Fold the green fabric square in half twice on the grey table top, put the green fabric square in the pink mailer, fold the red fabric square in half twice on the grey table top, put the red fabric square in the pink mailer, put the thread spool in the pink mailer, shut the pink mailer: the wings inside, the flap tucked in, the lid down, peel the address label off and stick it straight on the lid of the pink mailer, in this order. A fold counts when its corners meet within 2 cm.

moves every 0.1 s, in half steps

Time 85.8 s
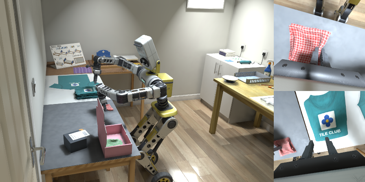C522 R415701788487599496470500595040e470664842 L448737719518598511533504406009e486679659

L500508507
hold
hold
hold
L501502502499500498500
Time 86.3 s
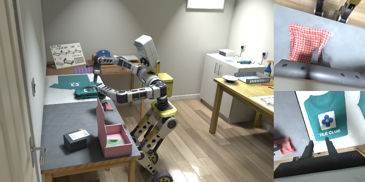C522 R415701788487599496470500595040e470664842 L448737720518598511533504406009e485679660

L501494502
L500474500496500498500
L500452500495500499500
L502434499495500499500
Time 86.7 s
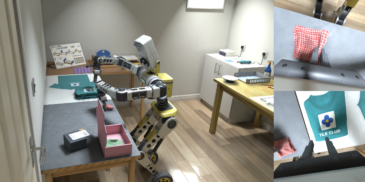C522 R415701789487599496470500595040e470664842 L448732720519598508533502406009e485675661

L502422496
L505418488499492498500
L506420475499482498500
L512428453500464500500
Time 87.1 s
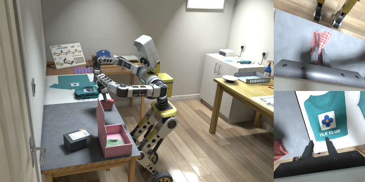C522 R415701788487599496470500595040e470664842 L449714717519598508539500408009e485667659

L520438432500446500500
L525446413500432500500
L528452402500422500500
L529456397499418498500
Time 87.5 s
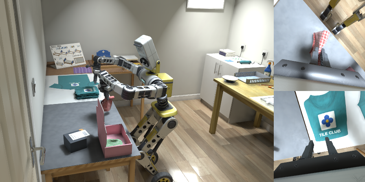C522 R415701788487599496470500595040e470664842 L455701696511598517583500444009e496661639

L528456395499418498500e582478414
L527456396500418500495e584474427
R500500500 L528456395500418500500
L527462393499420498500
